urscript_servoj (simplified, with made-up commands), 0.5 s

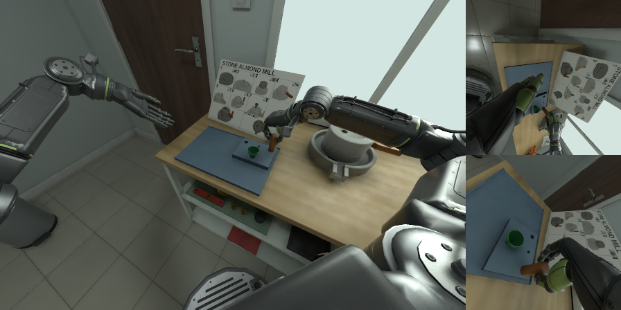R joints 83 78 -77 116 69 -63 13, 479 -349 102, 12 -24 -96, 91 42 1, 23, tips 15 28 124, 24 66 125, 6 67 126, -10 40 61, -21 39 56. L joints 87 21 -63 54 117 -73 109, 621 -9 262, -9 -100 4, -26 6 96, 30, tips 56 -104 75, 27 -144 97, 4 -154 102, -18 -145 97, -40 -124 85. Torso joints 259. Base. Camera 98 -31 480, 66 -25 -71, -36 -93 0
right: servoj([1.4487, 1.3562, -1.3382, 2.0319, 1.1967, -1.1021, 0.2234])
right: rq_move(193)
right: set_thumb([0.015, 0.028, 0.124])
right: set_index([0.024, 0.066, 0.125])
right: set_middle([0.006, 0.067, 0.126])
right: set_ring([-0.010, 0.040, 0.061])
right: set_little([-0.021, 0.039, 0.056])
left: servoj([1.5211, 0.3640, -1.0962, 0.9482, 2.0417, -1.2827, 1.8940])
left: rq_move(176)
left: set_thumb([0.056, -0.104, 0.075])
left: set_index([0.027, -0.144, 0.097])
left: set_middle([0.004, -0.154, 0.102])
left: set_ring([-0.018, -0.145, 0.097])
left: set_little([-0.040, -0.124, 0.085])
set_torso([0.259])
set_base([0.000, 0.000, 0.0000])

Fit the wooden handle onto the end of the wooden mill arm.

right: servoj([1.4953, 1.3518, -1.2953, 2.0221, 1.2566, -1.1721, 0.1922])
right: rq_move(233)
right: set_thumb([0.015, 0.039, 0.122])
right: set_index([0.023, 0.061, 0.124])
right: set_middle([0.006, 0.060, 0.123])
right: set_ring([-0.010, 0.041, 0.057])
right: set_little([-0.021, 0.041, 0.051])
left: servoj([1.5210, 0.3647, -1.0961, 0.9494, 2.0417, -1.2825, 1.8944])
left: set_thumb([0.056, -0.104, 0.074])
left: set_index([0.026, -0.143, 0.097])
left: set_little([-0.040, -0.124, 0.084])
set_base([0.000, 0.000, 0.0001])
